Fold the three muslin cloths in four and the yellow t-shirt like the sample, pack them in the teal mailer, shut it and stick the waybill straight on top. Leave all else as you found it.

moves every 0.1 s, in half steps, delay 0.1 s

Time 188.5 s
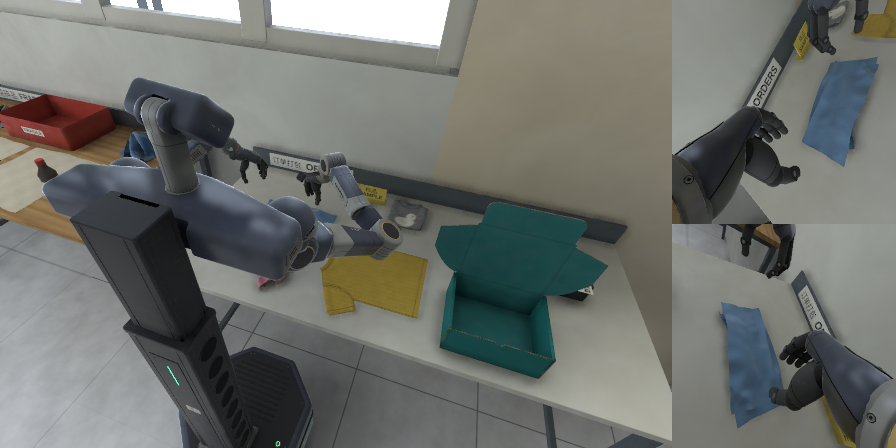C541 R485696511500600500449500586048t515516624i521578625m504579626r488580621l472582609e539667425 L425691536500600500414500449055t515488625i521418626m504418626r487417621l473416609e347673482

R463514520500474500500 L463492492500508500500e479496486
R465516520502474500500 L463492492500508500500e479494488
R467516517502476502500 L463492492500506500500
R470518515500476502500 L465492491500506500500
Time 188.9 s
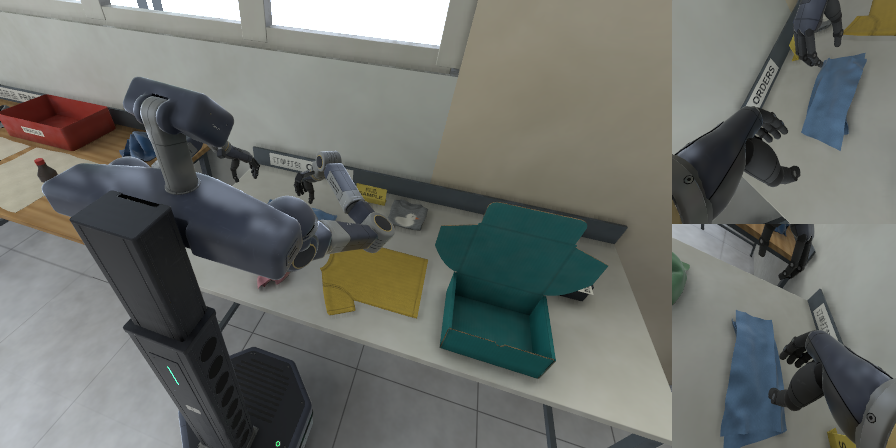C541 R477699516499600501433499574049t515515624i521579625m504579625r488580621l472582609e534666432 L417690534500600501412501453055t515488625i521418626m504418626r487417621l473416609e342673478

R474520514500474500500 L472492492500506500500
R478524511502474500500 L478494495500504500500
R482524510502474500500 L487496497498504500500
R483524508500474502500 L493498497
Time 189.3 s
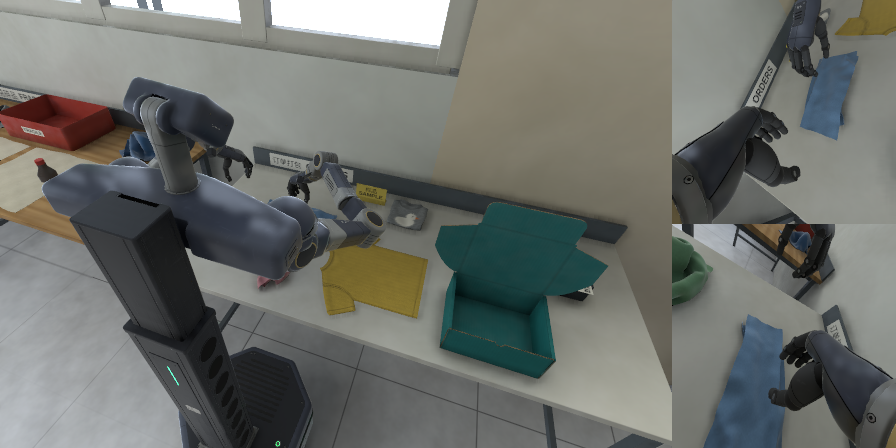C541 R471705520499600501418499557049t515515624i521579625m504579625r488580621l472582609e527668439 L411689533501600500410501457055t515488625i521418626m504418626r487417621l473416609e338673476

R487526507500476502500
R491528504502476500500
R492528502502476500500
R496528501500478500500
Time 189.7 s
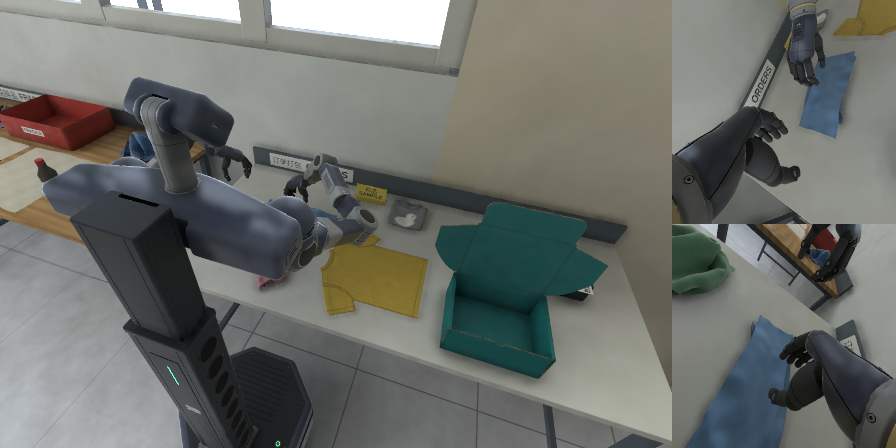C541 R468710522499600501410498543049t515515624i521579625m504579625r488580621l472582609e523669442 L411689533500600500409500457055t515488625i521418626m504418626r487417621l473416609e338673476

R498532500500482500500e484500512
R500538498
R502540498
R502534498
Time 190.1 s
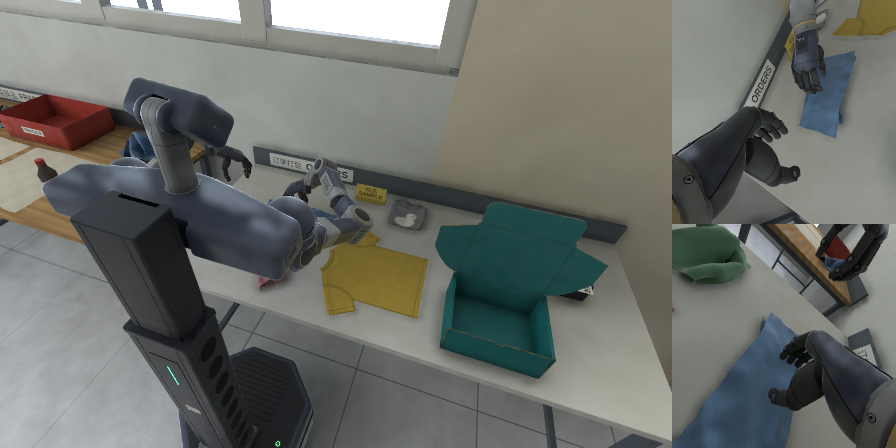C541 R468719522498600501406498533049t515515624i521579625m504579625r488580621l472582609e519671443 L411689533500600500409500457055t515488625i521418626m504418626r487417621l473416609e338673476

R502522498
R501518496
R499516496
R500514498
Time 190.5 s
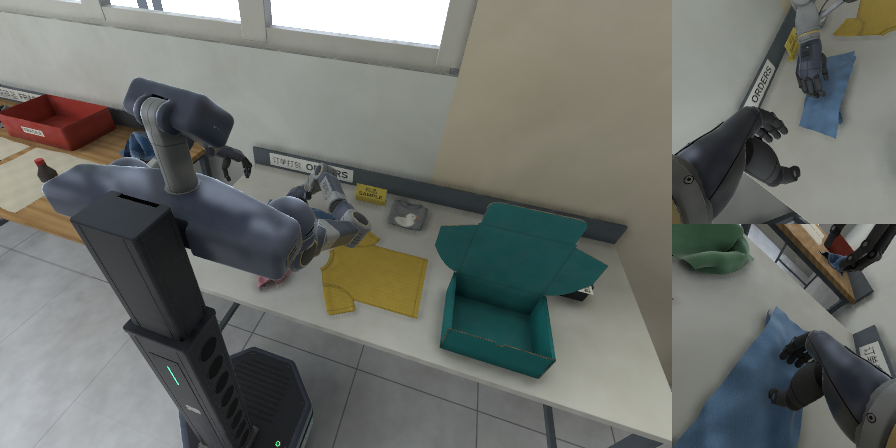C541 R468724522498600501406498533049t515515624i521579625m504579625r488580621l472582609e518673443 L411689533500600500409500457055t515488625i521418626m504418626r487417621l473416609e338673476

R500512498
R502508498
R502504498
hold
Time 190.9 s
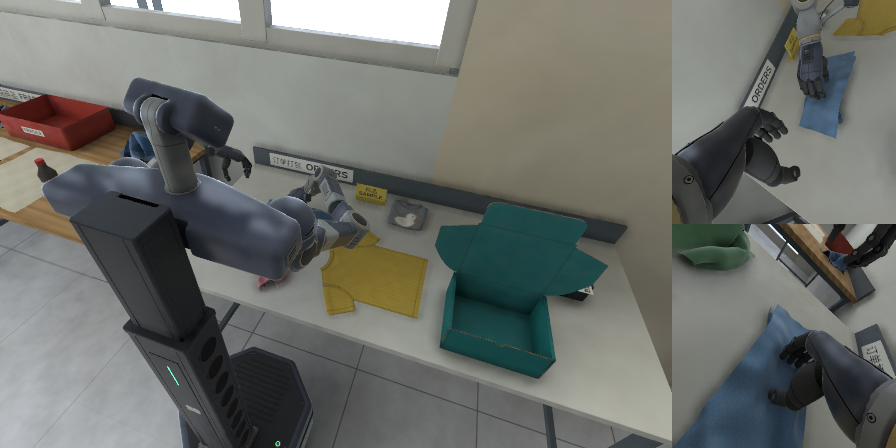C541 R468725522498600501406498533050t515515624i521579625m504579625r488580621l472582609e518674443 L411689533500600500409500457055t515488625i521418626m504418626r487417621l473416609e338673476

hold
Rt500501500
hold
L502498498
Rt499501501
hold
L502498498
hold
Rt499505500i500496500m500496500r500496500l500495500
Rt500512499i500488500m500488500r500488500l500487500
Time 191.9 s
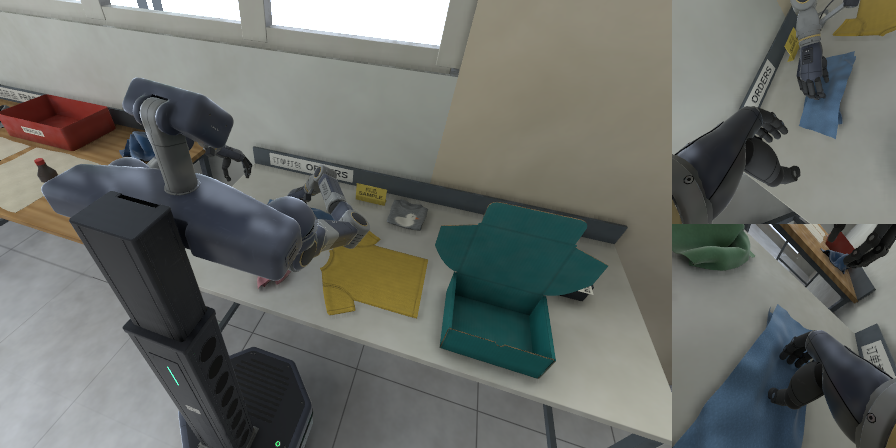C541 R468725522499600501406499533049t515515625i521578625m504579625r488579621l472581609e518674443 L411689533500600500409500458055t515488625i521418626m504418626r487417621l473416609e338673476

Rt500513499m500488500r500488500l500487500
Rt500513499i500489500m500488500r500488500l500489500
Rt500503500i500499500m500500499r500495500l500496500
Rt501507498i500497499m500499499r500495500l500496500
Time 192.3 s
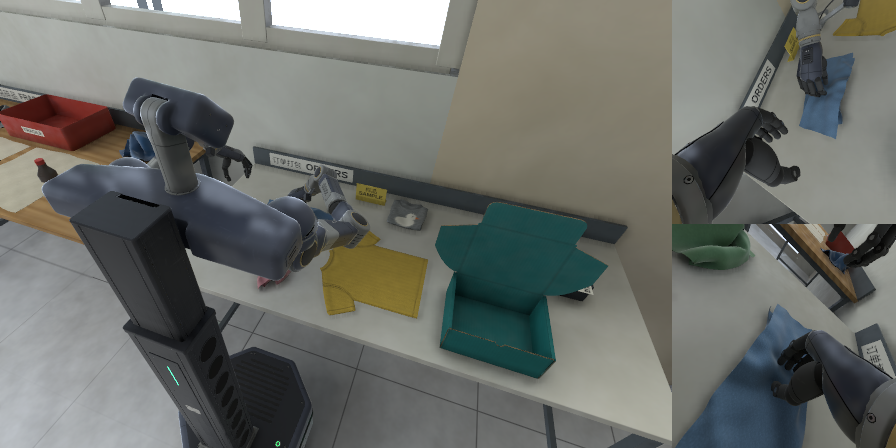C541 R468725522499600501406499533024t515527624i521566625m504565625r488565621l472567609e518674443 L411689533500600500409500457055t515488625i521418626m504418626r487417621l473416609e338673476

Rt501508498i500496499m500499499r500496500l500496500
hold
hold
Rr500499500
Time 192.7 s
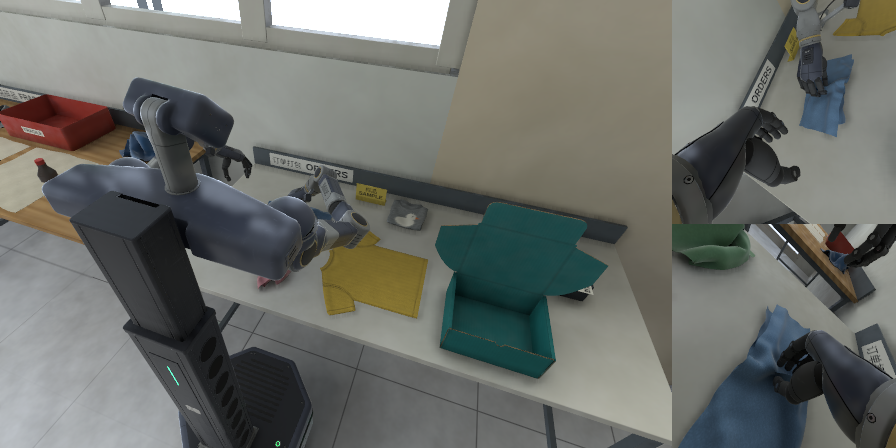C541 R468726522499600501406498533016t516533623i521563625m504565624r488562621l472563609e518674443 L411689533500600500409500457055t515488625i521418626m504418626r487417621l473416609e338673476

Rt500502500i500498500m500499500r500499500l501499500
hold
Rt500502500m500498500r500498500
Rt500502500i500498500l500498500
Rt500502500r500498500
Ri500497499m500499500
Rm500498500r500498500l500499500
Rt499500500i500498500l500499500
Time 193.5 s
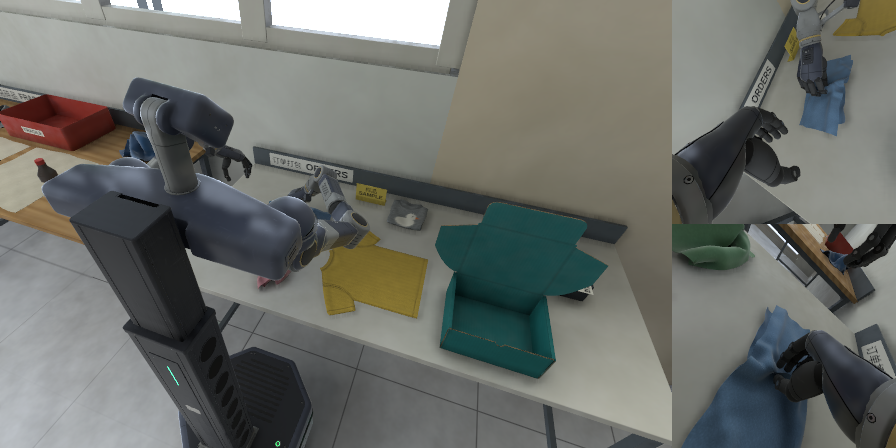C541 R468726522498600501406498533011t516536623i521560624m504562624r488559621l472560609e518674443 L411689533500600500409500457055t515488625i521418626m504418626r487417621l473416609e338673476

Rt499499501i500500501m500500501
Rt499498501l500499500
Rm500500501r500499500l500499500
Rm500499500r500498500l500498500
Rt499500500i500499500
Rt500504499i500497499m500498499
Rt500505499l500499500
Ri500497499m500498500r500499500
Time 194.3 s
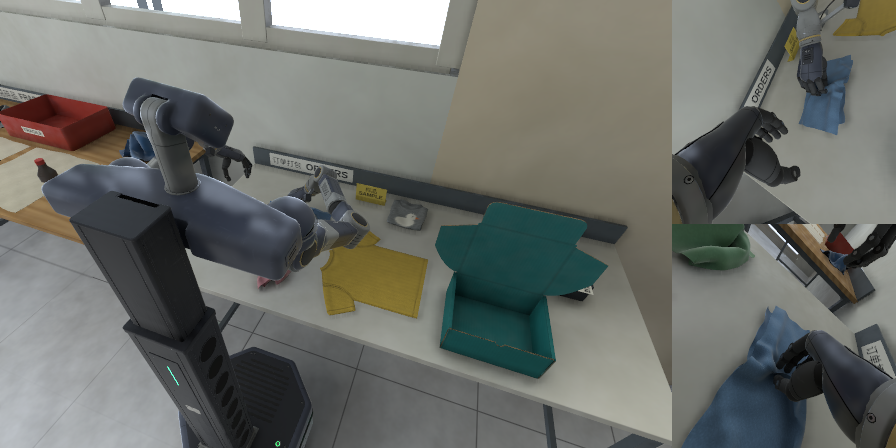C541 R468726522498600501406498533009t516535623i521559625m504560625r488556622l472558609e518674443 L411689533500600500409500457055t515488625i521418626m504418626r487417621l473416609e338673476

Rt500504499
Rt500503499i499497499m500498500l500499500
Rt500503499r500499500
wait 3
R501496496
